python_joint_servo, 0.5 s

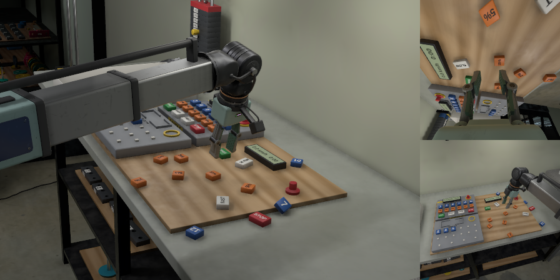R joints -14 94 164 166 16 -89 93, 818 257 88, 2 28 -96, -98 -19 -7, 38. Torso joints 617. Base. Camera 169 -889 618, 44 82 -36, 89 -46 3
arm.servo_j([-0.247, 1.634, 0.164, 0.166, 0.272, -1.546, 1.624])
arm.gripper.move(0.038)
torso.move(0.617)
base.move(0.000, 0.000, 0.000)

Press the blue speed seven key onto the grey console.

arm.servo_j([0.001, 1.599, 0.163, 0.166, 0.529, -1.561, 1.280])
